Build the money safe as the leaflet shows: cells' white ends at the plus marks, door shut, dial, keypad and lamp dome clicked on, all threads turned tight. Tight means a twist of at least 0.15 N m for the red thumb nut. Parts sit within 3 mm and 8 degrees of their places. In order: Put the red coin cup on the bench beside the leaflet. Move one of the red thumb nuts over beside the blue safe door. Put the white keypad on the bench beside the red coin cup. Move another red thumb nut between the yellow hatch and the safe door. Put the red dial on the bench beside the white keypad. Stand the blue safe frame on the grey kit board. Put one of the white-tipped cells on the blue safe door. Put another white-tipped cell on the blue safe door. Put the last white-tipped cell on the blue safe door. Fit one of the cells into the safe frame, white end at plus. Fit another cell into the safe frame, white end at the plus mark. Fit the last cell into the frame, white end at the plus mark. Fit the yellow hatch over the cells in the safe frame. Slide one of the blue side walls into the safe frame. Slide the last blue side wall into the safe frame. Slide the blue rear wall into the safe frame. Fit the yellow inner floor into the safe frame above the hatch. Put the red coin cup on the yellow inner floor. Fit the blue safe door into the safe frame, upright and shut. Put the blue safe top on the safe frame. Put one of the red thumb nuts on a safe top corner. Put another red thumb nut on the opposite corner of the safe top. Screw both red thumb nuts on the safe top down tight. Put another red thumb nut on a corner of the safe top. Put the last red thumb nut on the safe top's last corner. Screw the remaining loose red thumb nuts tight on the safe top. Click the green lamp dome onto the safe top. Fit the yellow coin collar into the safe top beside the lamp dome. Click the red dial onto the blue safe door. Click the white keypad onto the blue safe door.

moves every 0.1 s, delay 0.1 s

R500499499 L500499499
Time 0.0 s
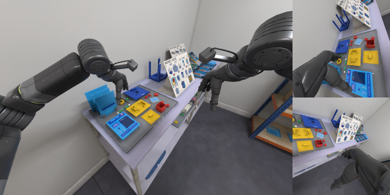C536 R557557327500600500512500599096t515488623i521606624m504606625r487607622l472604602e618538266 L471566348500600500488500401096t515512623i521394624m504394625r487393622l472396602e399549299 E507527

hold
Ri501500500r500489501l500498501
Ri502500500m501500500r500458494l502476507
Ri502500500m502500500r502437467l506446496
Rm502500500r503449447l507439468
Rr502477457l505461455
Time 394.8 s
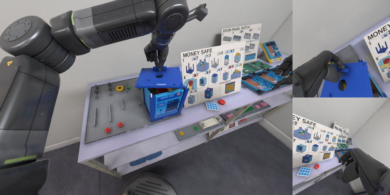C546 R608550317513597522551474582031t515524624i521569626m504569625r488570622l472572609e633536226 L514556349513599500532496405004t506463623i521448624m507441626r490457556l478459551e438521312 E512538

Lt518462479m497524485
hold
hold
L498494499t514465482i496515493m498520489
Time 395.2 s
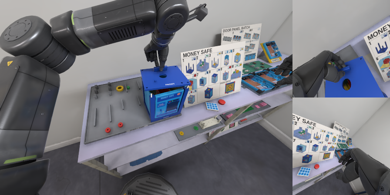C546 R608550317513597522551474582031t515524624i521569626m504569625r488570622l472572609e633536226 L514556349513599500532496405005t512464624i525445625m507443625r490457556l478459551e438521312 E512538

L498490499t512468484i496514493m498517490
L499488499t511470486i495513494m499516491
L499490499t510471487m499514492
L499493499t509472488i495513495m498513493
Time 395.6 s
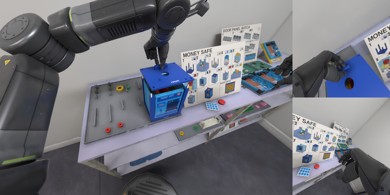C546 R608550317513597522551474582031t515524624i521569626m504569625r488570622l472572609e633536226 L514553349513599500532496405006t516465624i525444625m507444624r490457556l478459551e439520312 E512538

Lt508473489m498512494
Lt506474489m500509496
Lt504474489m500507496
Lt502475489m500506497
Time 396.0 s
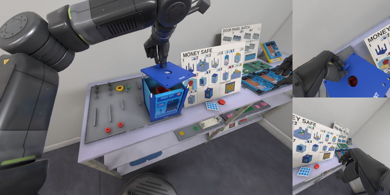C546 R608550317513597522551474582031t515524624i521569626m504569625r488570622l472572609e633536226 L514552349513599500532496405006t521465624i522442626m506447624r490457556l478459551e439519312 E512538

Lt501475489
Lt501475490
hold
Lt500476490i499515494
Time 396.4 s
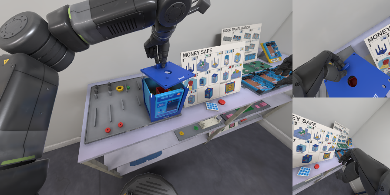C546 R608550317513597522551474582031t515524624i521569626m504569625r488570622l472572609e633536226 L514552349513599500532496405006t520465624i522442626m506447624r490457556l478459551e439519312 E512538

hold
hold
L498499499500503498500t501475490i497513495
L498499499501506497500
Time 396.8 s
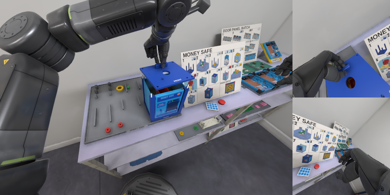C546 R608550317513597522551474582031t515524624i521569626m504569625r488570622l472572609e633536226 L514552349513599500531496405006t517465624i525443625m506445624r490457556l478459551e439519312 E512538

L497500499501508496500
L497500499501509497500
L497500499501509497500
L498500499501509496500
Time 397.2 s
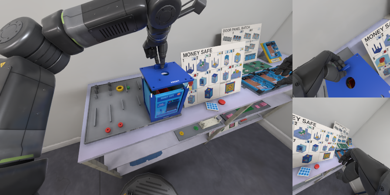C546 R608550317513597522551474582031t515524624i521569626m504569625r488570622l472572609e633536226 L514552349517599499521496402006t517466625i524443625m506445624r490457556l478459551e435521312 E512538

L498500499501509496500
L497500499502509496500
L497500499502509496500e486505499
L497500499501508496500t501475490i497512496
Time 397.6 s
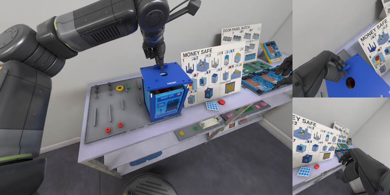C546 R608550317513597522551474582031t515524624i521569626m504569625r488570622l472572609e633536226 L513553349522598499509497400006t517466625i524443625m506445624r490457556l478459551e429524312 E512538

L498500499500507497500
L498499499500505498500
L499499499500503499500
L499499499501502499500
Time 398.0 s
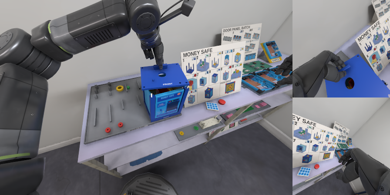C546 R608550317513597522551474582031t515524624i521569626m504569625r488570622l472572609e633536226 L513553348525597498500498400007t516466624i524444626m506444625r490457556l478459551e425526312 E512538

hold
hold
hold
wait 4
L498499499499497501500
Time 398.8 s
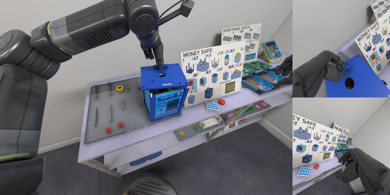C546 R608550317513597522551474582031t515524624i521569626m504569625r488570622l472572609e633536226 L513553348525597498499499400007t516466624i524444626m506444625r490457556l478459551e424526312 E512538

L499499499498494501500
L499499499498493501500
L499499499499492501500
L499499499499492501500
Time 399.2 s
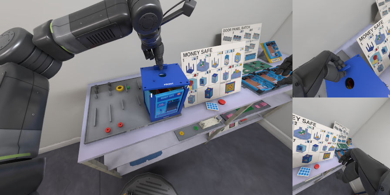C546 R608550317513597522551474582031t515524624i521569626m504569625r488570622l472572609e633536226 L513554348524597499507497400007t516466624i524444626m506444625r490457556l478459551e427525312 E512538

L499499499499492501500
L499500499498493500500
L499500499498493500500
L499500499499494501500
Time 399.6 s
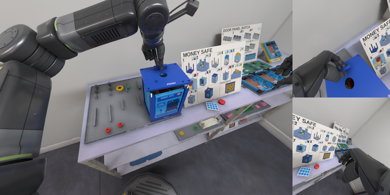C546 R608550317513597522551474582031t515524624i521569626m504569625r488570622l472572609e633536226 L513554348524597499516495401007t516466624i524444626m506444625r490457556l478459551e429524312 E512538

L499499499499495501500t501475490i498511495m499508497
hold
L499499499499498500500
hold
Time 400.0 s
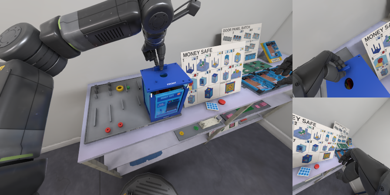C546 R608550317513597522551474582031t515524624i521569626m504569625r488570622l472572609e633536226 L514554348523597499522494403006t514465624i524444625m506444625r490457556l478459551e431523312 E512538

hold
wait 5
L499499499500498501500
L499499499499496502500
L500499499499495503500t504475490m500510495
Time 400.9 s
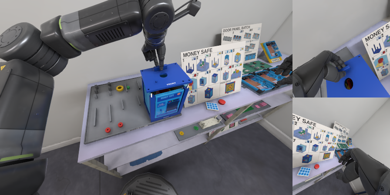C546 R608550317513597522551474582031t515524624i521569626m504569625r488570622l472572609e633536226 L514554348522598499524494403006t514465624i524444625m506443625r490457556l478459551e432523312 E512538

L500499499499495504500
L500499499499496503500
L499499499499497502500
hold
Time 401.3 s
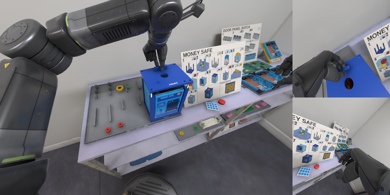C546 R608550317513597522551474582031t515524624i521569626m504569625r488570622l472572609e633536226 L514555348518598499530494405006t515465624i524444625m506444625r490457556l478459551e436522312 E512538

L498499499500499501500
hold
hold
hold
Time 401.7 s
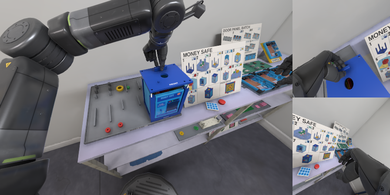C546 R608550317513597522551474582031t515524624i521569626m504569625r488570622l472572609e633536226 L514555348516599499532494405006t515465624i524444625m506444625r490457556l478459551e437522312 E512538

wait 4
L499499499500501499500
L499500499
L499501500500501499500
L499501500500501499500
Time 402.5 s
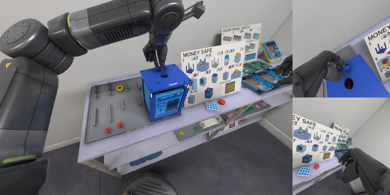C546 R608550317513597522551474582031t515524624i521569626m504569625r488570622l472572609e633536226 L514555348517599499531494405006t515465624i524444625m506444625r490457556l478459551e436522313 E512538

hold
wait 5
Lt504475490
hold
hold
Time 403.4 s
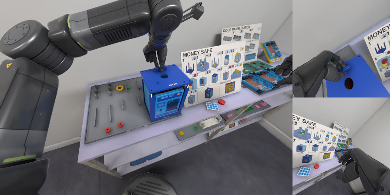C546 R608550317513597522551474582031t515524624i521569626m504569625r488570622l472572609e633536226 L514556349517598499530494405006t515465624i524444625m506444625r490457556l478459551e436522313 E512538

L498500499
L498501499
L498502499
L499502499499501500500e499498499
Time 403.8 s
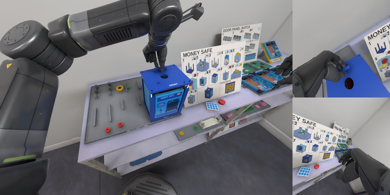C546 R608550317513597522551474582031t515524624i521569626m504569625r488570622l472572609e633536226 L514556349517598499530494405007t515466624i524444625m506444625r490457556l478459551e436523313 E512538

Le499498499
L499500499
L499500499
L498500499
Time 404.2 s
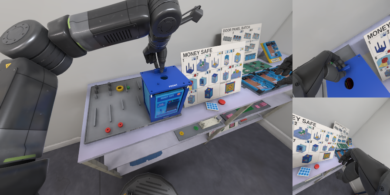C546 R608550317513597522551474582031t515524624i521569626m504569625r488570622l472572609e633536226 L514557349517598498529493405007t515466624i524444625m506444625r490457556l478459551e435522313 E512538

L498500499
hold
L499500499
L499501499
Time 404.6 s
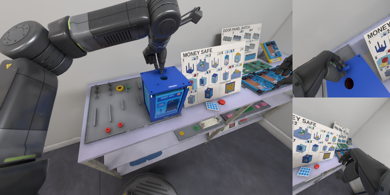C546 R608550317513597522551474582031t515524624i521569626m504569625r488570622l472572609e633536226 L514558349517598498529493405007t515466624i524444625m506444625r490457556l478459551e435523313 E512538

L499502499t504474489m499509496
L499502499
hold
hold
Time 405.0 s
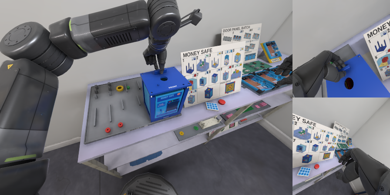C546 R608550317513597522551474582031t515524624i521569626m504569625r488570622l472572609e633536226 L514559348517598498529493405006t515465624i524444625m506444625r490457556l478459551e435523313 E512538

hold
L499500499
L499502499501501499500
L499504499
L498503499
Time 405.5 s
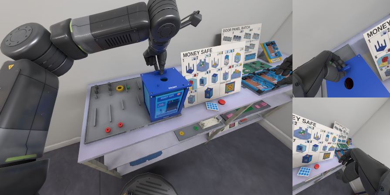C546 R608550317513597522551474582031t515524624i521569626m504569625r488570622l472572609e633536226 L514560348517598499529494404006t515465624i524444625m506444625r490457556l478459551e435524313 E512538

L498503499
L499503499
L499503499
L499502499
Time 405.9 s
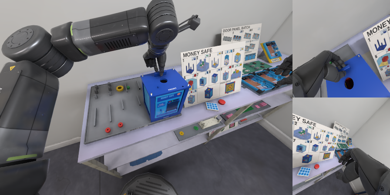C546 R608550317513597522551474582031t515524624i521569626m504569625r488570622l472572609e633536226 L514562349518598499528494404006t515465624i524444625m506444625r490457556l478459551e434525313 E512538

hold
Lt503480493i498508497m500507497
Lt501493498i499503499m500502499
Lt500501500i500499500m500499500
Lt500501500i500499500
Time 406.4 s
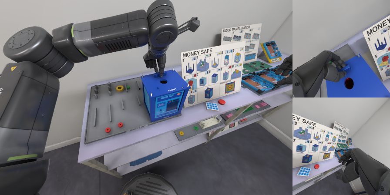C546 R608550317513597522551474582031t515524624i521569626m504569625r488570622l472572609e633536226 L514563349518598499528494404008t515466625i524443625m506443625r490457556l478459551e434525314 E512538

Lt500501500i500498500m500498500
Lt500502500i500498500m500498500
Lt500505500i500494500m500493500r500501501l500501501
Lt500506500i500493500m500492500r500501502l501502503
Lt500504500m500494500r500502506l501502505
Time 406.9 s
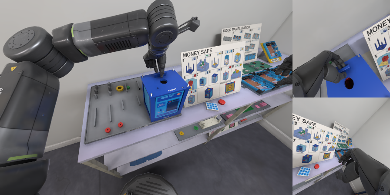C546 R608550317513597522551474582031t515524624i521569626m504569625r488570622l472572609e633536226 L514563349518598499528494404018t515471625i524438625m506438625r490458556l478459551e434525314 E512538

Lt500501500i499497500r500501504l501501503
Ll500500502
Lr500502503l500500502
L499498499
L499491499r500501503
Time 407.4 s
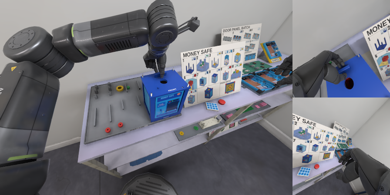C546 R608550317513597522551474582031t515524624i521569626m504569625r488570622l472572609e633536226 L514563349518598499528494404024t515473625i524434625m506434625r490460561l478461556e434525314 E512538

L499481499l501500502
L499472499r500499501
L499468499r500499501
L498469499r500499501l500500501
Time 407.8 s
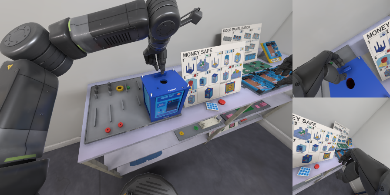C546 R608550317513597522551474582031t515524624i521569626m504569625r488570622l472572609e633536226 L514555348518598499528494404024t515473625i523434625m506434625r490461565l479461558e435522312 E512538

L498471499r500499501e505485494
L499480499
L499487499
hold
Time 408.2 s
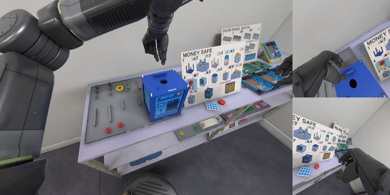C546 R608550317513597522551474582031t515524624i521569626m504569625r488570622l472572609e633536226 L514546349518598499528494404024t515473625i523434625m506434625r490460566l478461559e436518311 E512538

hold
hold
L498499506504518502500t500501500i500499500m500499500
L497499512507536504500t500502500i500498500m500498500
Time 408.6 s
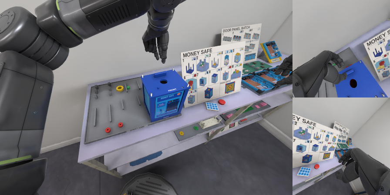C546 R608550317513597522551474582031t515524624i521569626m504569625r488570622l472572609e633536226 L514545348518598499528494404024t515473625i523434625m506434625r490460566l478461559e437517311 E512538

L495499515508543504500
L495499513507541504500i500498500m500498500e476516502
L497499512507540504500t500501500i500498500e481516502
L497498513508541503500t500502500i500498500m500498500e484518503
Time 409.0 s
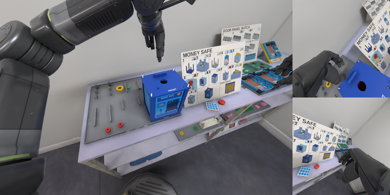C546 R607550317513597522551474582031t515524624i521569626m504569625r488570622l472572609e633536226 L513546354512599500479503402028t515475625i523432625m506432625r490460566l478461559e428523312 E512538

L497499514508542503500e488520504
L496498514508543504500e494518504
L496499513508543504500
L496500513508543504500
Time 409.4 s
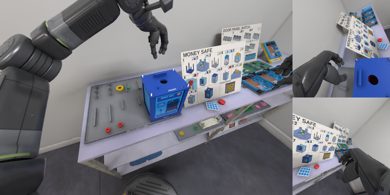C546 R608550317513597522551474582031t515524624i521569626m504569625r488570622l472572609e633536226 L512545359508600504430509429031t515476625i524430625m506430625r490460566l478461559e424529313 E512538

L496500513508543504500
L496499513509543504500
L496500513508542504500
L496503512508539504500
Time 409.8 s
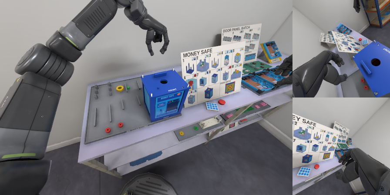C546 R608550317513597522551474582031t515524624i521569626m504569625r488570622l472572609e633536225 L511545366507599512401508486032t515477625i524430625m506430625r490460566l478461559e432535316 E512538

L496508510507535503500
L496514509506530503500
L496524508505526503500
L497534506505522503500
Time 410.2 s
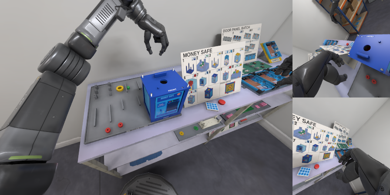C546 R608550317513597522551474582031t515524624i521569626m504569625r488570622l472572609e633536225 L510549370509598516404504527032t515477625i524430625m506430625r490460566l478461559e442535317 E512538

L498546504503515502500e504520503
L498555502502508501500e491529505
L498561500e484536504
L498563499e484539502
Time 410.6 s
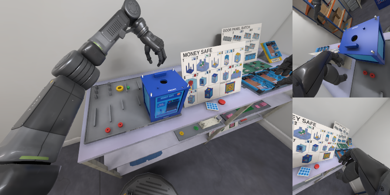C546 R607550317513597522551474582031t515524624i521569626m504569625r488570622l472572609e633536225 L509565372510598518412500548032t515477625i524430625m506430625r490460566l478461559e444542318 E512538

L498563499e488537501
L499562499e492535500
L499551499
L499538499
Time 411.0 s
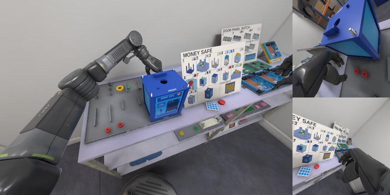C546 R608550317513597522551474582031t515524624i521569626m504569625r488570622l472572609e633536225 L509590372510598518412500548032t515477625i524430625m506430625r490460566l478461559e439557319 E512538

L499522499
L499511499
L499503499
hold
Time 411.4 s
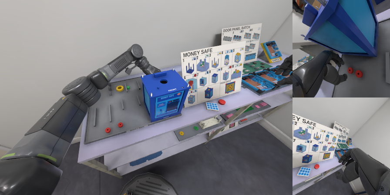C546 R608550317513597522551474582031t515524624i521569626m504569625r488570622l472572609e633536225 L510601372510598518412500548032t515477625i524430625m506430625r490460566l478461559e438563318 E512538

hold
hold
L498511498
L498522497
L498527497
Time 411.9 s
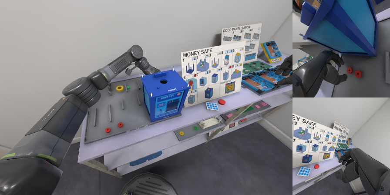C546 R608550317513597522551474582031t515524624i521569626m504569625r488570622l472572609e633536225 L509603372510598519412500548032t515477625i524430625m506430625r490460566l478461559e438564318 E512538

L498521499
L499512499
hold
hold
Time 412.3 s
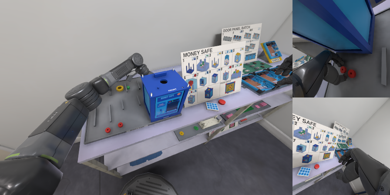C546 R608550317513597522551474582031t515524624i521569626m504569625r488570622l472572609e633536225 L509612371510598518412500548032t515477625i523430625m506430625r490460566l478461559e438569317 E512538

Lt500495500i500502501m500503500
Lt500493500i500504501m500505500
Li500505500m500505500
Lt500494500i500507500m500505500
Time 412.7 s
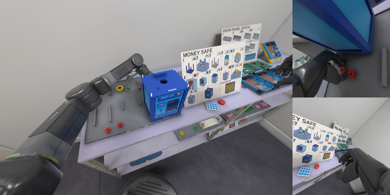C546 R608550317513597522551474582031t515524624i521569626m504569625r488570622l472572609e633536226 L509612371510598518412500548026t515473625i523432626m506432625r490460566l478461559e438569317 E512538

Lt500494500i500508499m500505500
Lt500499499i500507499m500500499
Lt500500499i500506499m500500499
Lt501492498i500504499m500504499
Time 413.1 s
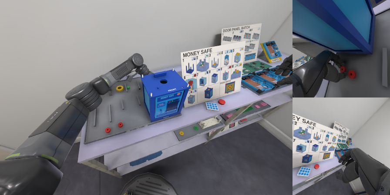C546 R608550317513597522551474582031t515524624i521569626m504569625r488570622l472572609e633536226 L509612371510598518412500548018t515470625i524437626m506435626r490460566l478461559e438569317 E512538

Lt501486496i499506498m500507498r500500497l501500498
Lt502483496i499507498m500508498
Lr500500497l501499497
Lt501485496m499508497r500500497
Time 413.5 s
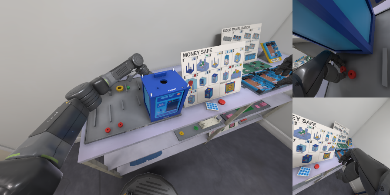C546 R608550317513597522551474582031t515524624i521569626m504569625r488570622l472572609e633536226 L509612371510598518412500548016t515468624i524438626m507436626r490460564l479461558e438569317 E512538

Ll501500498
L498498500i498508497r500500497l500500498
L498494500
L498486500r500499497l500500498
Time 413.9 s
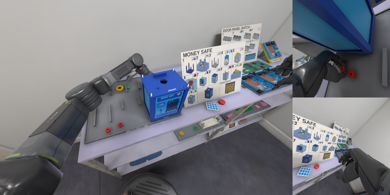C546 R608550317513597522551474582031t515524624i521569626m504569625r488570622l472572609e633536226 L509612371510598518412500548016t516468625i524438626m506436626r490460561l479460555e438569317 E512538

L499478499t500490497i499506499m500506498l500499498
L499473499r500499497l500499498e500484502
L499473499l500499498
L499479499r500499498
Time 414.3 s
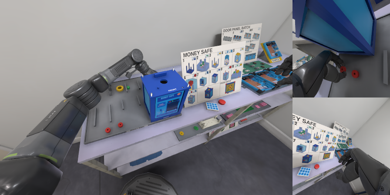C546 R608550317513597522551474582031t515524624i521569626m504569625r488570622l472572609e633536225 L509605371510598518412500548016t515468625i523438626m506436626r490459558l478459553e437565318 E512538

L499489499
L499495499
hold
hold
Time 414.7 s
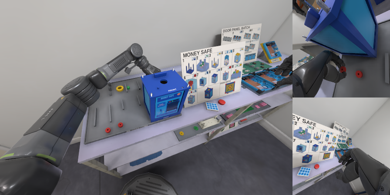C546 R608550317513597522551474582031t515524624i521569626m504569625r488570622l472572609e633536225 L509600371510598518412500548016t515469625i523438626m506436626r490458556l478459551e437562318 E512538

hold
Rt499496501i500505501m500502501r500499499
Rt499486502i501517502m500511502r501488493l502494499
Rt499473501i502527501m501524502r502474476l505478490
Rt500470498i502527498m502531499r502472456l507469472
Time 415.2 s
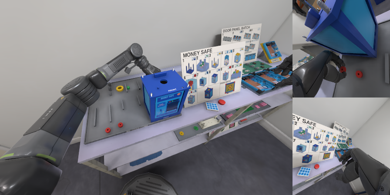C546 R608550317513597522551474582048t515515626i522581628m504576627r488561617l473568608e633536225 L509600371510598518412500548016t515469625i523438626m506436626r490458556l478459551e437562318 E512538

Rt501478497i502520496m502525498r503484458l504475458
Ri501510497r501497471l502490463
Rr500500491l500499480
Rr500501495
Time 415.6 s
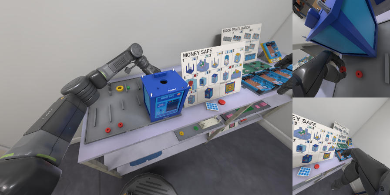C546 R608550317513597522551474582096t515489623i524605624m506605625r490540569l478538564e633536225 L509600371510598518412500548016t515469625i523438626m506436626r490458556l478459551e437562318 E512538

Rt500499500l500500498
hold
hold
R477499498499494499500t500501500i500497501m500499500 L484488495499487497500
R456499498498488499500t500504501i500495501 L469478491499474495500
